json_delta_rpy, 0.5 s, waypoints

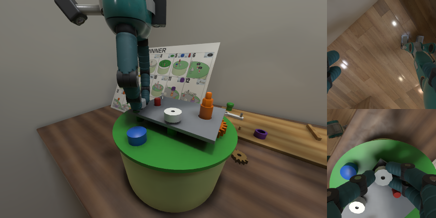R 376 -22 157, -1 1 -100, 99 -17 -1, 14, tips 0 -16 145, 12 14 146, -12 16 146. L 233 419 302, 1 0 -100, -1 -100 0, 112, tips 0 65 146, 12 -64 147, -12 -64 147. Base. Head -14 24. Camera 197 -22 216, 89 -22 -41, -24 -97 0

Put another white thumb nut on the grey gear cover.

{"right": {"position": {"x": 2.3, "y": 0.2, "z": -2.0}, "rotation": {"roll": -0.6, "pitch": 0.1, "yaw": -57.7}, "grip": 0.00, "thumb": {"thumb_x": 0.0, "thumb_y": 11.1, "thumb_z": -4.2}, "index": {"index_x": 0.0, "index_y": -8.4, "index_z": -2.9}, "middle": {"middle_x": 0.0, "middle_y": -8.3, "middle_z": -2.4}}, "left": {"position": {"x": 0.2, "y": -0.2, "z": 0.1}, "thumb": {"thumb_x": 0.0, "thumb_y": 0.9, "thumb_z": 0.2}, "index": {"index_x": 0.0, "index_y": -0.4, "index_z": 0.2}, "middle": {"middle_x": 0.0, "middle_y": -0.4, "middle_z": 0.1}}, "base": {"forward": -0.1, "left": 0.0, "turn_left": 0.0}}
